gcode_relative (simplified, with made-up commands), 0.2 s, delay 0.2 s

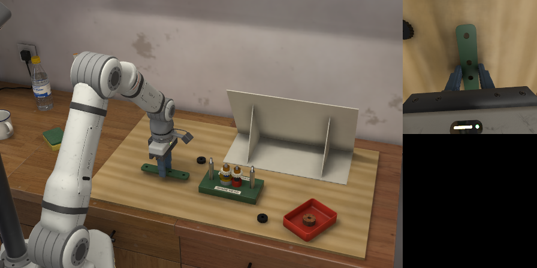R 356 418 37, 0 0 -100, -54 -84 0, 32. Base. Camera 230 -961 1077, 15 82 -55, 98 -19 -2

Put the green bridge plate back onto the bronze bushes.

G91 G1 X12.4 Y-7.2 Z43.1 A0.0 B0.0 C0.0 S26.1
